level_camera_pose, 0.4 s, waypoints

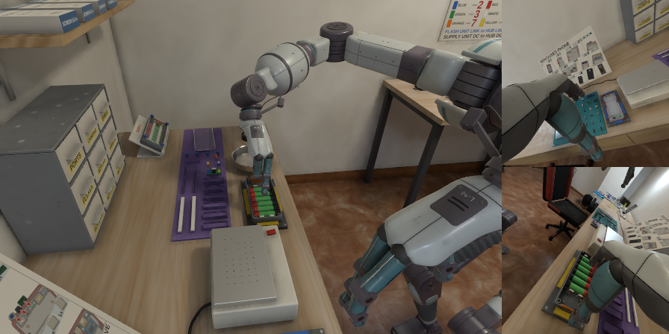R 30 544 755, 0 100 0, 14 0 -99, 84, tips 21 -13 152, 21 128 153, 9 54 94. L 193 351 245, 0 100 0, 95 0 31, 119, tips 22 14 152, 30 -130 154, 6 -130 154. Base. Camera 621, 0 56 83, 100 0 0
R507636439500600500514500401084t500500500i500500500m500500500 L548588311500600500595500531119t500500500i500500500m500500500 B500500500

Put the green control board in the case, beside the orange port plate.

R501632444501600509490509401059t500520501i500487501
